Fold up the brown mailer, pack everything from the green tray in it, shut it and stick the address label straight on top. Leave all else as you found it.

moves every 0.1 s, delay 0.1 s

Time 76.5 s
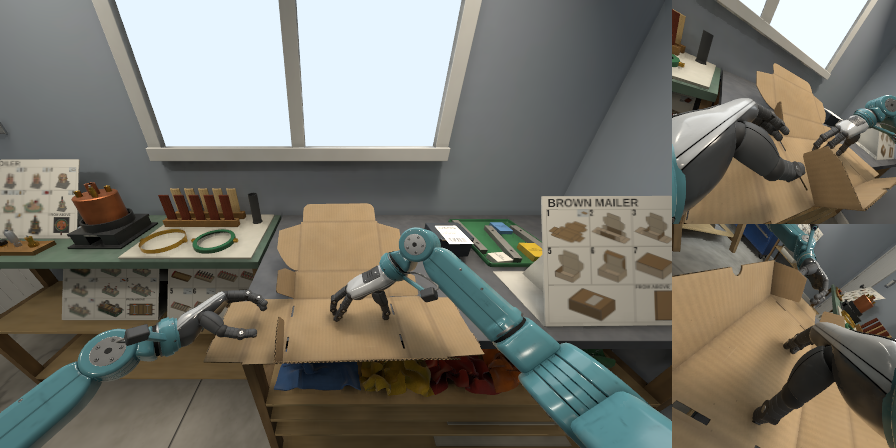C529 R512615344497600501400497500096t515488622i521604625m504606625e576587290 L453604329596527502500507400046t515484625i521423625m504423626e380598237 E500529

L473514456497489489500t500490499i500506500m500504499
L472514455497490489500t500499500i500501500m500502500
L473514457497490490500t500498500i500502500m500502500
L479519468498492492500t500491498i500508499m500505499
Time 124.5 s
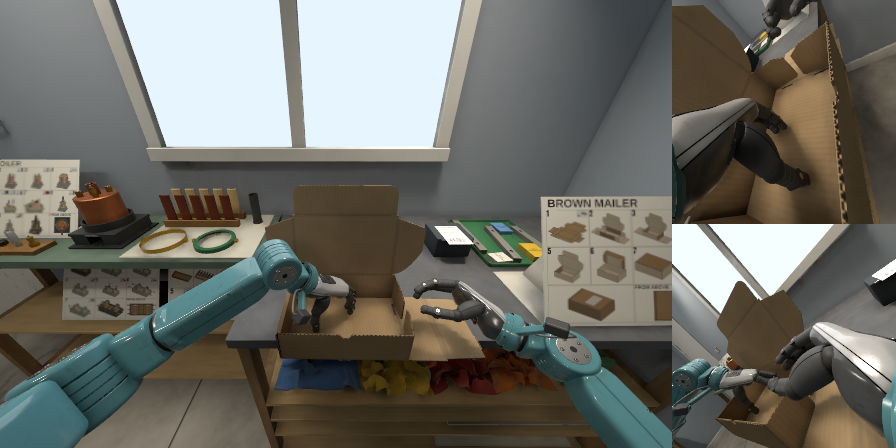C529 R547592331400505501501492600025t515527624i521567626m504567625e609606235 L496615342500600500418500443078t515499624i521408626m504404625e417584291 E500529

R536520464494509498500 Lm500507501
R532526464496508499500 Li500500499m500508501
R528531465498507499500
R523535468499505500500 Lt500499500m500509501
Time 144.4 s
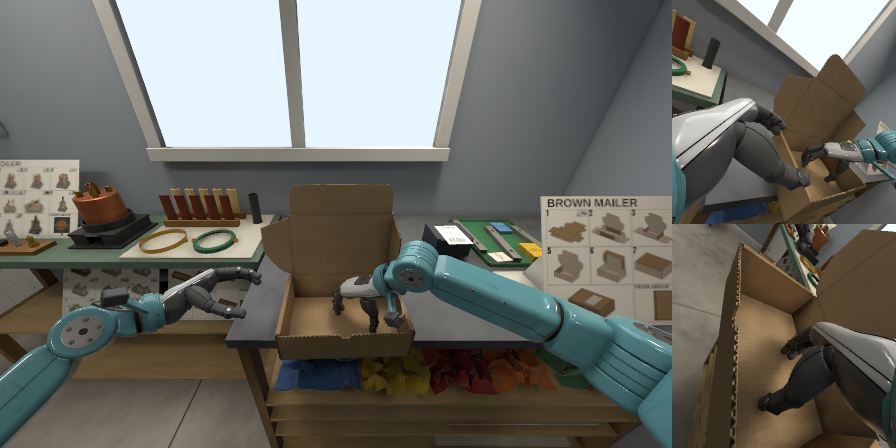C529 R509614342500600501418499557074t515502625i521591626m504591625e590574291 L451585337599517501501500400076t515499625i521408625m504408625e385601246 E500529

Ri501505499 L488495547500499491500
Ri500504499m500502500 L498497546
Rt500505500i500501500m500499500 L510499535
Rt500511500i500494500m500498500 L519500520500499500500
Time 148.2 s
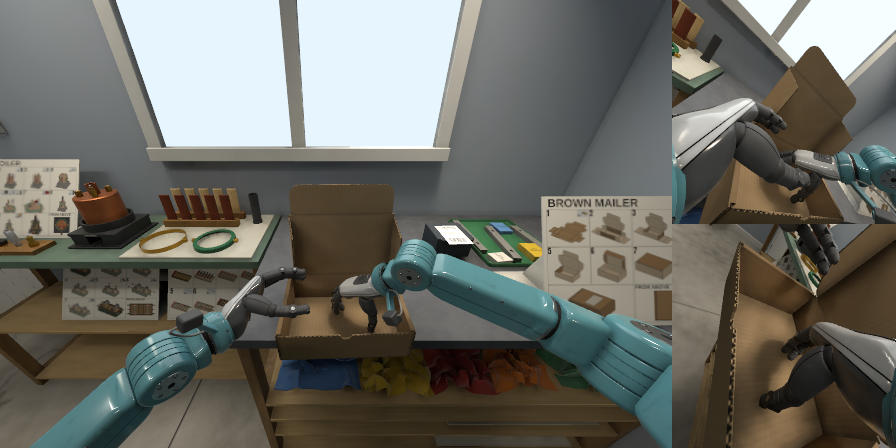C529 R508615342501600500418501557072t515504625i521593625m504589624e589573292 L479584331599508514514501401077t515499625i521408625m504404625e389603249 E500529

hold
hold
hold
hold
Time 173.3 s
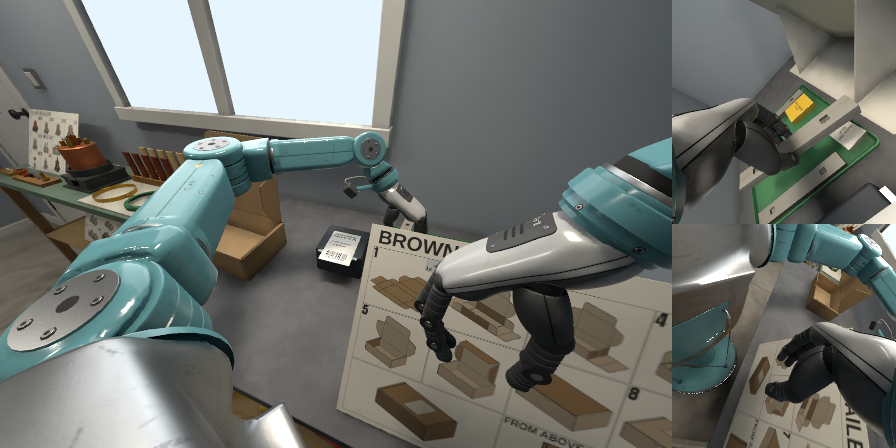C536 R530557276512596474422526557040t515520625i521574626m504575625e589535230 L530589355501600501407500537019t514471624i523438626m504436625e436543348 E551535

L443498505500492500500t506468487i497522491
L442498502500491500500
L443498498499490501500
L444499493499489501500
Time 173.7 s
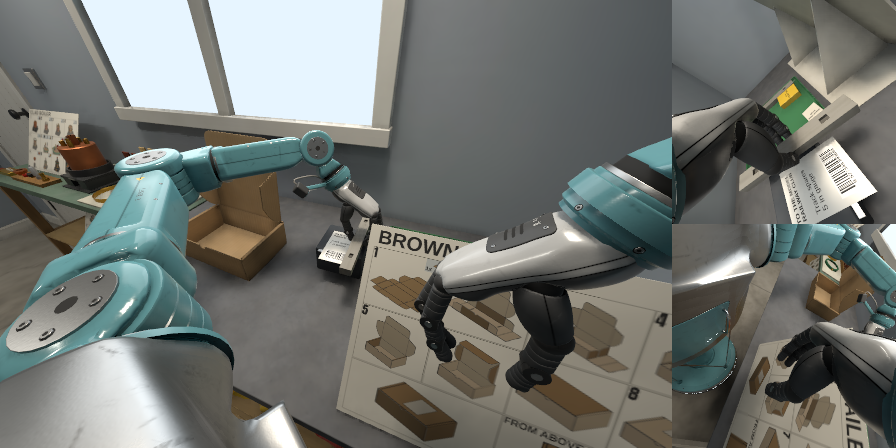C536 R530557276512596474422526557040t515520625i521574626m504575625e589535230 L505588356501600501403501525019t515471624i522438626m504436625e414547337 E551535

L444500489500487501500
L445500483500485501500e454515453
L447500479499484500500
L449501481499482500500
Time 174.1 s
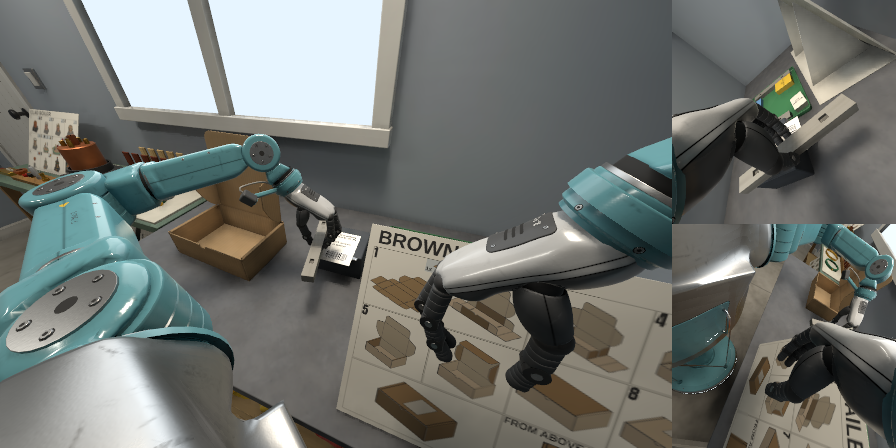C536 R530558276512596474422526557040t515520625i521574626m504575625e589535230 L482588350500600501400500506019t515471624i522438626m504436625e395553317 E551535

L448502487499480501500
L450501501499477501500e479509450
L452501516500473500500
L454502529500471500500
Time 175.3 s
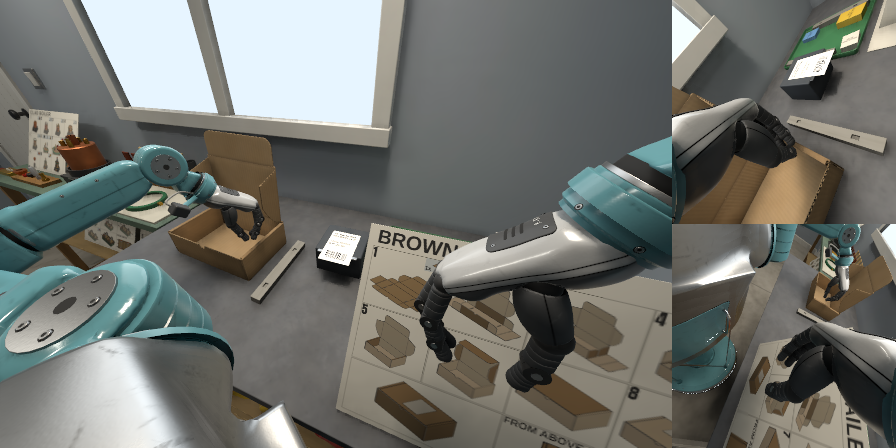C536 R530557276512596474422526557040t515520625i521574626m504575625e589535230 L445589360500600500420500440001t515460624i521445625m504444625e383555290 E551535

L501500500500501500500t500499500i500502500m500501500
L507500499501510500500t500509500i500491500m500493500
L515500497502523501500t500514500i500488500m500487500
L520500496503532502500t500517500i500483500m500485500
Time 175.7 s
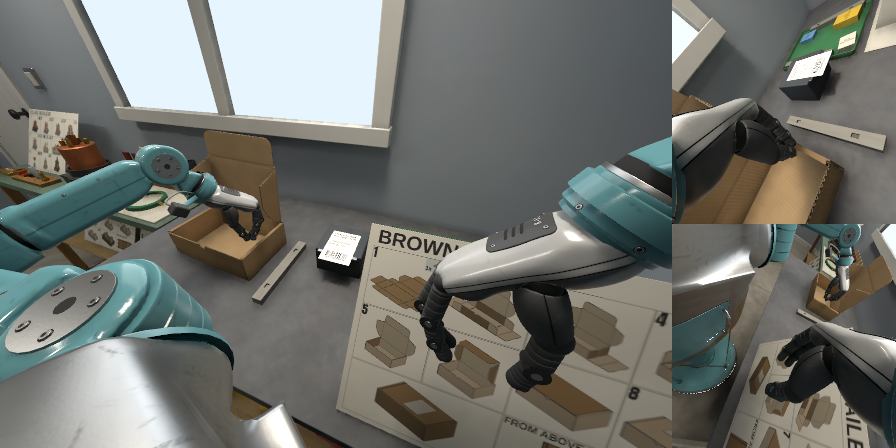C536 R530557276512596474422526557040t515520625i521574626m504575625e589535230 L446589359500600501414500448005t515463625i521443626m504442625e384555293 E551535

L522500495504534502500e509505527
L521500495504534502500m500494500
L521500495503534502500
L521503495503534502500
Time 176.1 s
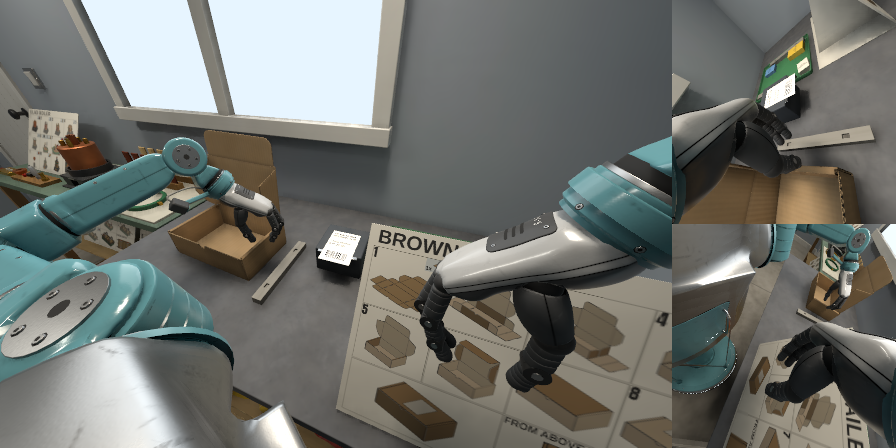C536 R530557276512596474422526557040t515520625i521574626m504575625e589535230 L455589357499600507400499495032t515477625i521429626m504430625e388556305 E551535

L521507495504533501500
L515515496504525500500
L508523498504513500500
L502520499503505500500e499505498
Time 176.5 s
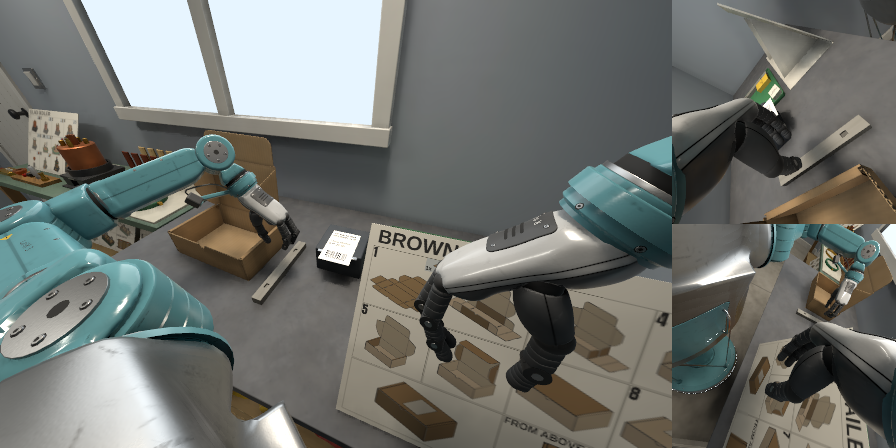C536 R530557276512596474422526557040t515520625i521574626m504575625e589535230 L463593356501599512406497535033t515477625i521429626m504429625e391555312 E551535

L500510499
hold
hold
L500510500
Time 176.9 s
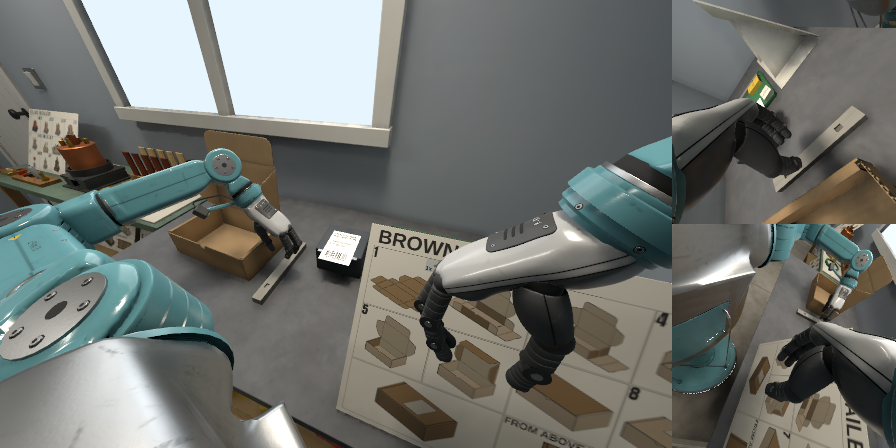C536 R530557276512596474422526557040t515520625i521574626m504575625e589535230 L463597356502599514407496538033t515477625i521429626m504429625e392556312 E551535

L501520499
L501525499
L500524499
L500520500
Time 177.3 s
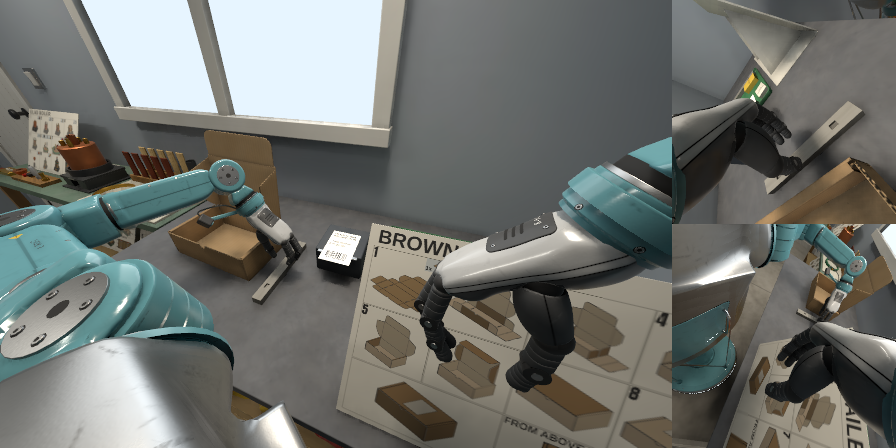C536 R530557276512596474422526557040t515520625i521574626m504575625e589535230 L463605356501599514407496537033t515477625i521429626m504429625e391556311 E551535

L500515499
L503508498
L506503498
L507501498
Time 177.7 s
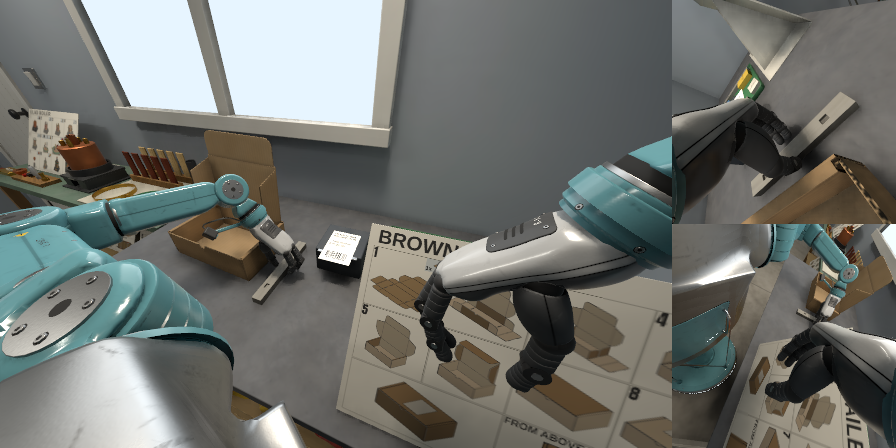C536 R530557276512596474422526557040t515520625i521574626m504575625e589535230 L464610355501599514407496537033t515477625i521429626m504429625e392556312 E551535

L506501498
L503503499
L499505500
L498504501
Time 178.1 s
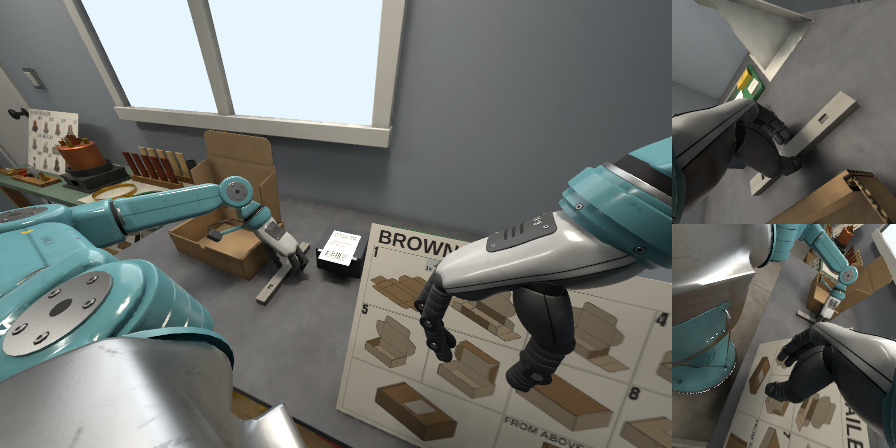C536 R530557276512596474422526557040t515520625i521574626m504575625e589535230 L466611354501599514407496537033t515477625i521429626m504429625e392555313 E551535

L499503500
hold
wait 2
Lt500494500i500506500m500505500
hold
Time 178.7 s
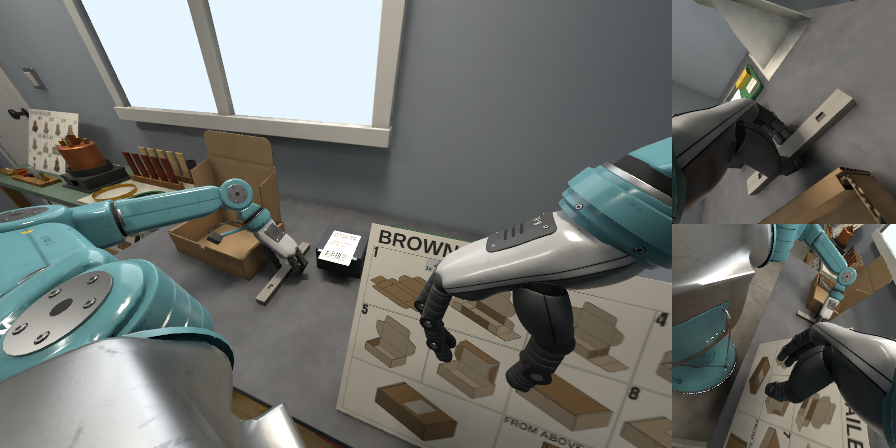C536 R530557276512596474422526557040t515520625i521574626m504575625e589535230 L466612355502599514407496537033t515477625i521430626m504429625e392556313 E551535

Lt500494500i500506500m500505500
Lt500495500i500507500m500505500
Lt500500499i500507500m500502500
Lt501493498i500506498m500502499
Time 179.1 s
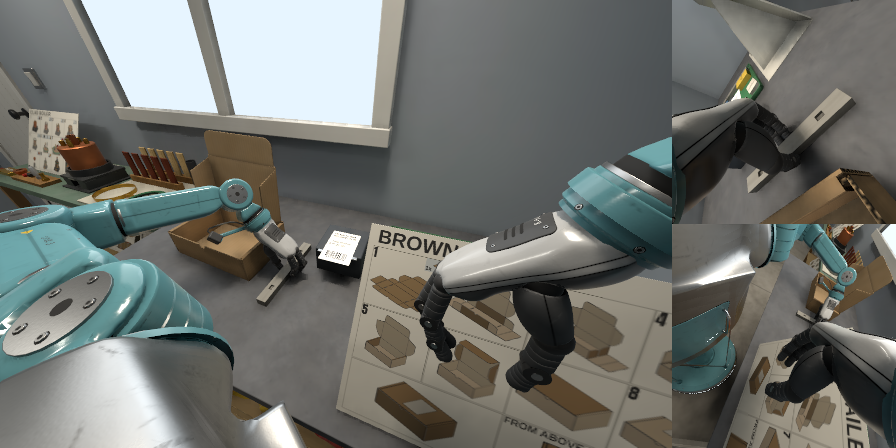C536 R530557276512596474422526557040t515520625i521574626m504575625e589535230 L466612354502599514407497537022t515472625i521435626m504435626e392556313 E551535

Lt502478493i499514495m500506497
Lt504465486i499521491m500510496
Lt505462483i499524489m500512495
Li499525489m500513495
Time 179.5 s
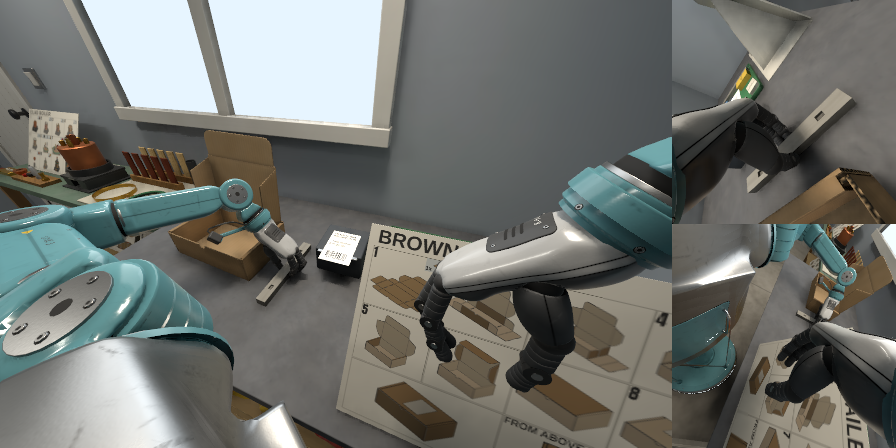C536 R530557276512596474422526557040t515520625i521574626m504575625e589535230 L466612354502599514407496537019t515470624i522437626m504436625e392556313 E551535

hold
hold
L500501500500500500500t506461482i488520491
hold
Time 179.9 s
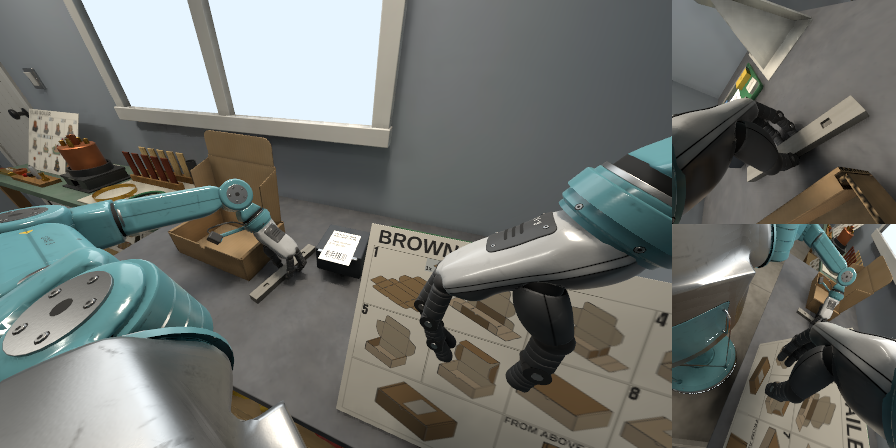C536 R530557276512596474422526557040t515520625i521574626m504575625e589535230 L466612355502599514407496537018t513472625i531441624m504435625e392556312 E551535

Lt509461481m501514494
L500498500e500505499
L499484496t512462482
L497468491t512463482i496524489
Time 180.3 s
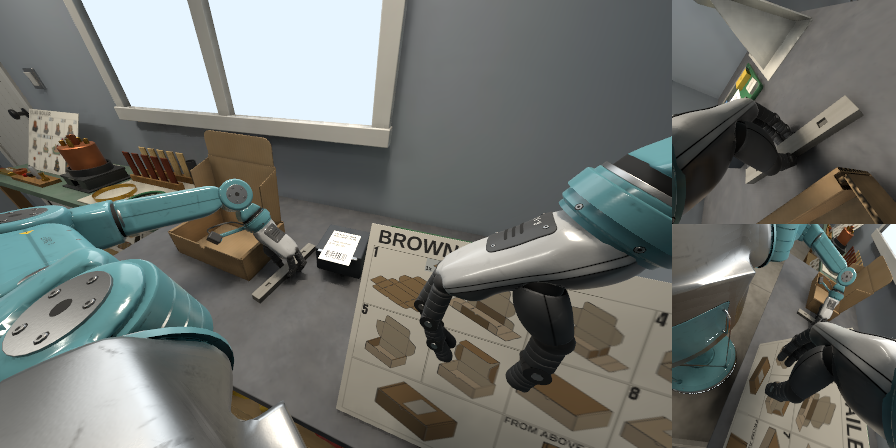C536 R530557276512596474422526557040t515520625i521574626m504575625e589535230 L465611354502599514407496537018t512470624i524438625m504435625e391556311 E551535

L495456487
L495453486500499500500
L494462487500492500500t504463483i503525490m500510496e494501487
L493474489499484500500e491504481
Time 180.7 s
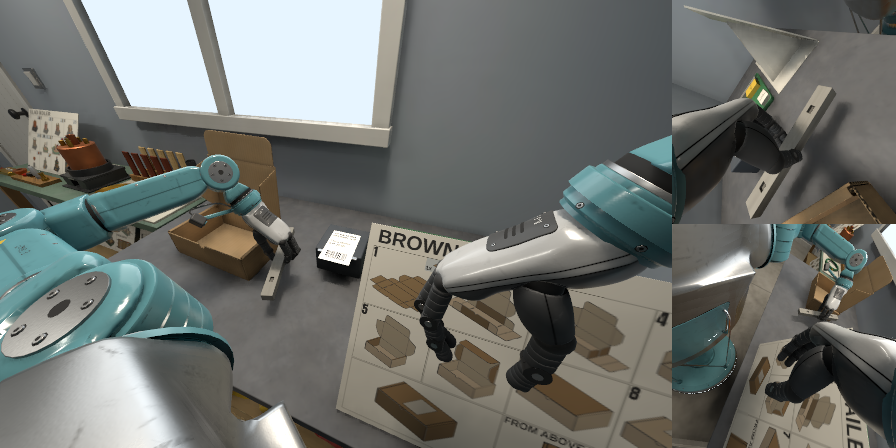C536 R530557276512596474422526557040t515520625i521574626m504575625e589535230 L463593349502599515407496535016t522469624i515436625m504440624e389556307 E551535

L490487493499476500500t498464483i505526490m501507497e491503477
L489496497500471500500e490500473
L485501502500469500500t496465483i505527489e489500469
L480501508500468500500e492499473
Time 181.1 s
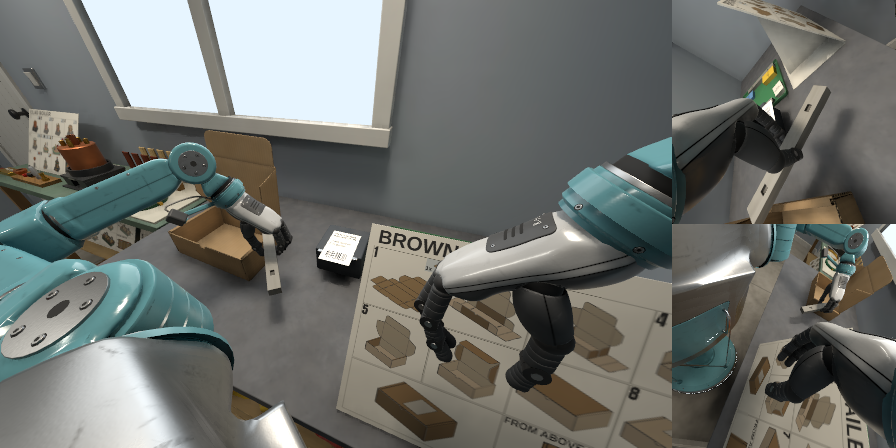C536 R530558276512596474422526557040t515520625i521574626m504575625e589535230 L459589347496599514400496500016t522469624i515436626m504439624e385557296 E551535

L475501515500468500500e493499475
L471500521500469499500t496465483i505528488e495497480
L467500524500469500500e497496486
L466499527500468500500e497495489
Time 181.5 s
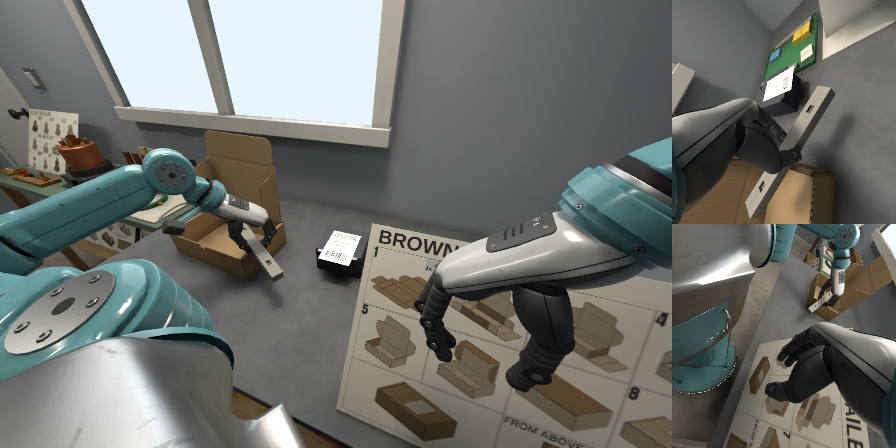C536 R530557276512596474422526557040t515520625i521574626m504575625e589535230 L448589353491599510411497455017t518469624i515435626m504438624e383555287 E551535

L465499527500468500500e499494495
L465500527500468500500e499494498
L466500527500469501500t499465484m501511496e500494503
L466499527501469501500e501494507
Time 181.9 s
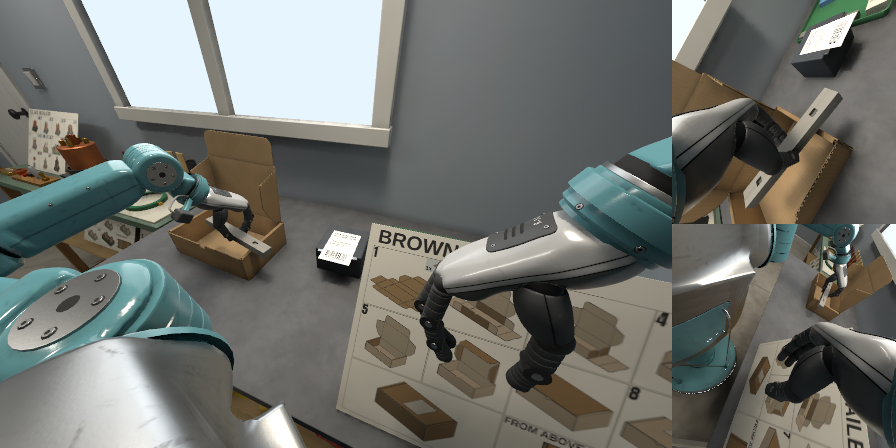C536 R530557276512596474422526557040t515520625i521574626m504575625e589535230 L433589364488599505440496420018t515469624i515436625m504437625e382553287 E551535

L467499526501470501500e501494508
L471500523500473500500e501494510
L483500514500484500500e501497507
L494500505
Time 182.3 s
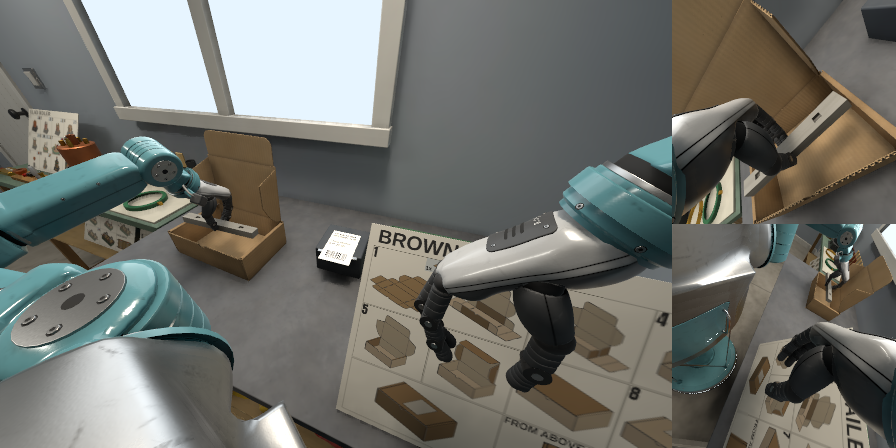C536 R530557276512596474422526557040t515520625i521574626m504575625e589535230 L420589374487599499477496403018t510470624i516437625m504436625e383551290 E551535

hold
L501500500500500501500
L500500500t507464484m500513495
hold
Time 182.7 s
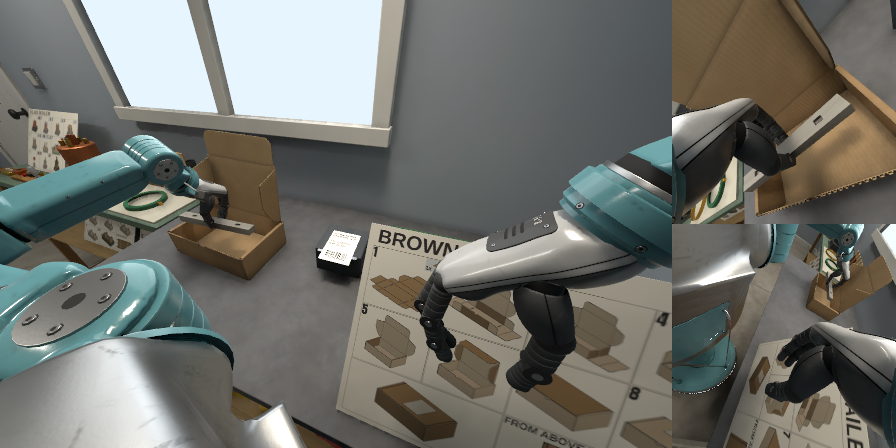C536 R530557276512596474422526557040t515520625i521574626m504575625e589535230 L419589375486599499479496402018t509470624i516437625m504436625e383551290 E551535

L504503506501503499500
L511510517502507498500
L515518524502510497500
L514525524501509497500
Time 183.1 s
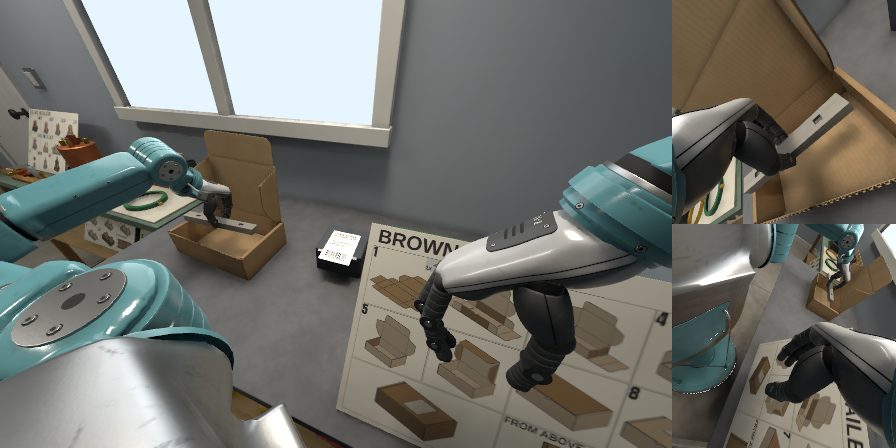C536 R530557276512596474422526557040t515520625i521574626m504575625e589535230 L422592379488599502472498404018t510470624i516437625m504436625e384552295 E551535

L510531517501506498500e505509514
L505536509t508463483e503510507
L502536503e501509501
L500529500
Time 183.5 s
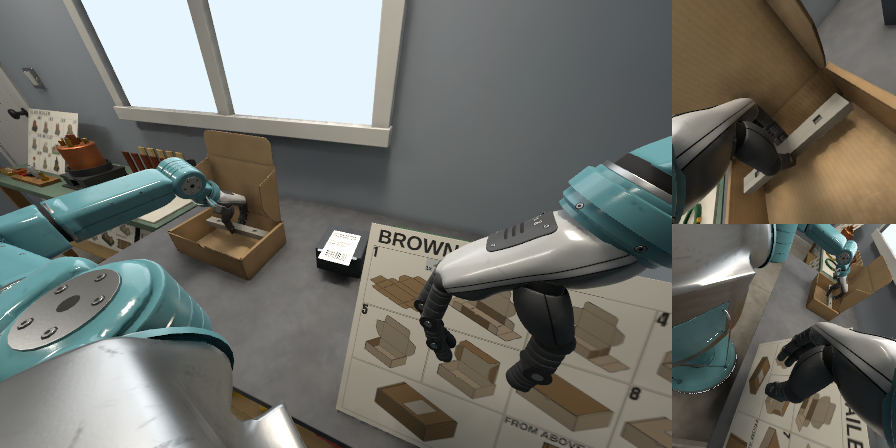C536 R530557276512596474422526557040t515520625i521574626m504575625e589535230 L426605386490599503465499406018t510470624i516437625m504436625e386555299 E551535

L500519500
hold
hold
hold
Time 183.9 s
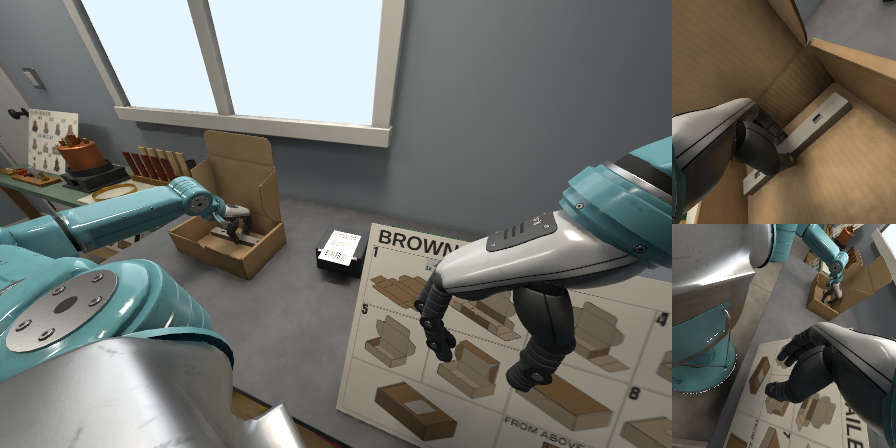C536 R530557276512596474422526557040t515520625i521574626m504575625e589535230 L426612386490599504466500406018t511470624i516437625m504436625e386556299 E551535

Lt506471489i504522491m500509496
Lt502490498i502507498m500503499
Lt500501500i499500500m500499500
Li499498500
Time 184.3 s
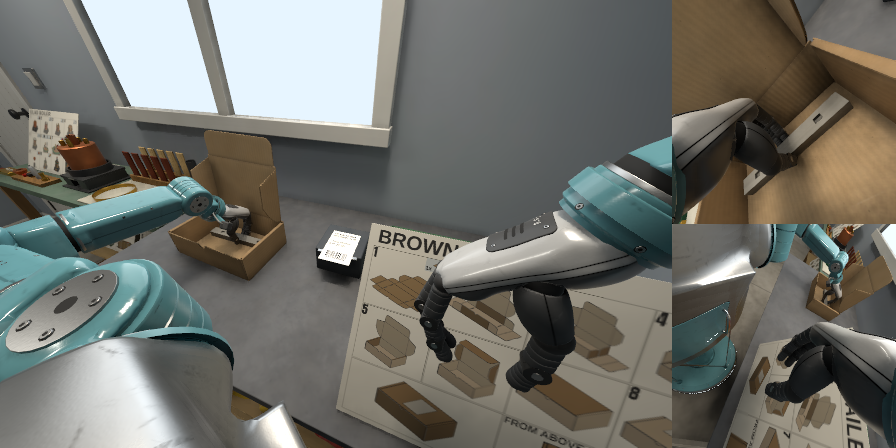C536 R530557276512596474422526557040t515520625i521574626m504575625e589535230 L426612386490599504466500406020t511472624i517437625m503436625e386556299 E551535

Lt500501499i499498500m500498500
Lt500501500i499498500m500497500
L500501500t501506500i499494500m500494500
Lt503507500i501494500m501492500
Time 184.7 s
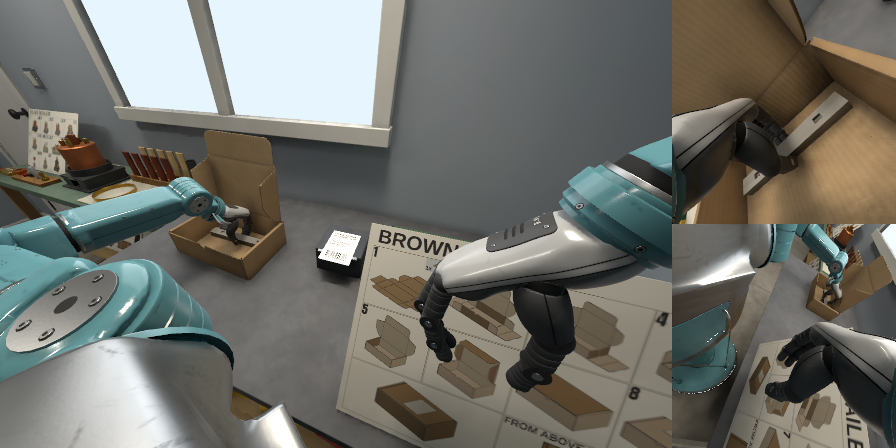C536 R530557276512596474422526557040t515520625i521574626m504575625e589535230 L426612386490599504466500406025t511474624i515434625m503434625e386556299 E551535

Lt503504500i504494500m501492500
Lt503501500m501494500
L500498500t502499500i503498500m501496500
L500483500i504499500
